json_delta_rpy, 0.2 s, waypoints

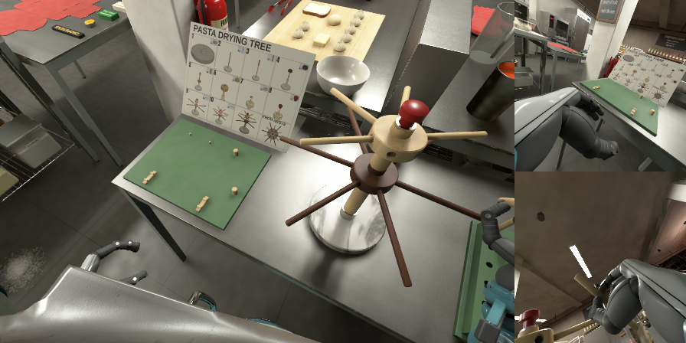R 389 -280 321, 80 54 26, 25 -69 67, 0, tips 18 35 106, 19 56 108, 7 44 63. L 202 324 61, 60 -62 -50, -71 -70 1, 54, tips 15 -12 124, 21 -81 125, 4 -81 125. Base. Camera 113 20 635, 56 16 -81, 27 -96 0

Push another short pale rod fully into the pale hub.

{"right": {"position": {"x": -12.0, "y": 28.9, "z": 11.8}, "rotation": {"roll": -6.8, "pitch": -4.1, "yaw": 6.3}, "thumb": {"thumb_x": 0.9, "thumb_y": 6.9, "thumb_z": -3.2}, "index": {"index_x": 0.8, "index_y": -6.5, "index_z": -3.8}, "middle": {"middle_x": 0.0, "middle_y": 0.0, "middle_z": -0.1}}, "left": {"thumb": {"thumb_x": 0.3, "thumb_y": -0.3, "thumb_z": 0.0}, "middle": {"middle_x": 0.1, "middle_y": -0.3, "middle_z": 0.0}}}
